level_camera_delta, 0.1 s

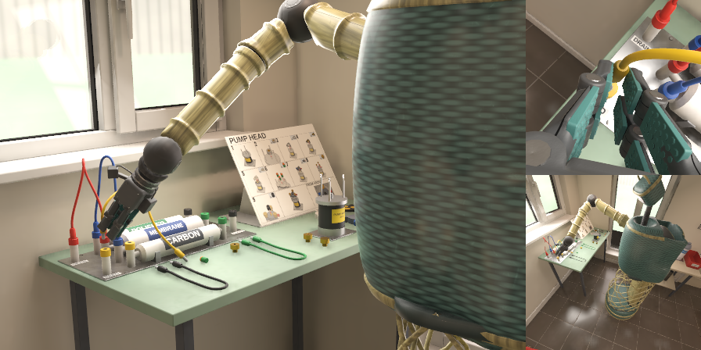R -369 413 1485, -60 77 22, 35 0 94, 13. Base. Camera 1316, 0 19 98, 100 2 0

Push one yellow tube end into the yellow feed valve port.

R500499501500500500487 B500500500
